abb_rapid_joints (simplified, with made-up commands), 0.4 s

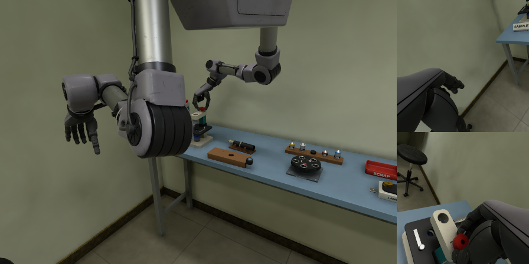R joints 7 25 87 50 -69 -47, 487 -363 193, -1 -1 -100, 74 67 -2, 24, tips 15 27 125, 22 66 126, 5 66 125, -12 42 58, -28 39 52. L joints -28 17 130 13 -64 4, 331 300 256, 0 -1 -100, -99 14 -1, 96, tips 15 12 123, 26 -105 124, 5 -106 125, -16 -106 122, -40 -102 103. Torso joints 681. Base. Camera -405 537 561, 67 -64 -37, -71 -71 -4
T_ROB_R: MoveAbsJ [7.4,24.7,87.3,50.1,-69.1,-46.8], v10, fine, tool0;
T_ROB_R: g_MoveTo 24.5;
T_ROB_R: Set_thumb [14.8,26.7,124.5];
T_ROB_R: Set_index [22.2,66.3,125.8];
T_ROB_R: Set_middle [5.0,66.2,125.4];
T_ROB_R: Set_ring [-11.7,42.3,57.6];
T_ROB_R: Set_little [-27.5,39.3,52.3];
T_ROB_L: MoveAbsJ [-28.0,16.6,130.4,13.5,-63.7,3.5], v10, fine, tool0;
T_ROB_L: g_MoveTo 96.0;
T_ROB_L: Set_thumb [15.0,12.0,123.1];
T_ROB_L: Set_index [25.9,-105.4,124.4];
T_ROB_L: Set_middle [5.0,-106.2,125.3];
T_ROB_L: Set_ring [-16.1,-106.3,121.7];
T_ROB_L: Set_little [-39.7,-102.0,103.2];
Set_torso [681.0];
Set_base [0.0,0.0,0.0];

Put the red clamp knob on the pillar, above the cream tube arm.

T_ROB_R: MoveAbsJ [0.4,12.3,93.8,4.7,-57.8,11.9], v500, fine, tool0;
T_ROB_R: g_MoveTo 8.0;
T_ROB_R: Set_thumb [16.6,41.1,121.4];
T_ROB_R: Set_index [21.2,58.3,123.8];
T_ROB_R: Set_middle [5.0,60.2,123.4];
T_ROB_R: Set_ring [-11.4,40.4,59.9];
T_ROB_R: Set_little [-27.5,38.3,55.3];
T_ROB_L: MoveAbsJ [-27.9,16.5,130.4,13.4,-63.7,3.4], v10, fine, tool0;
Set_base [0.2,0.0,0.0];
